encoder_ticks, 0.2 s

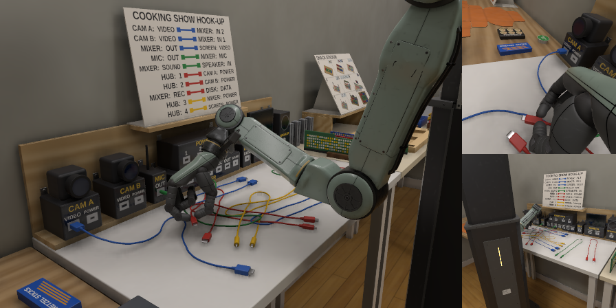R joints 59 9 105 40 -101 -27, 429 -283 37, 3 40 -91, 98 -20 -6, 0, tips 20 42 128, 25 68 131, 8 54 76, -13 51 67. Torso joints 644. Base. Camera 624 500 426, -33 -90 -27, -94 35 -1
2723,2150,3244,2500,901,1744,0,20,42,128,25,68,131,8,54,76,-13,51,67,644,0,0,2048

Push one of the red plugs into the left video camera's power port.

2708,2119,3307,2461,954,1859,0,25,64,115,30,47,116,8,54,76,-13,51,68,643,0,0,2048
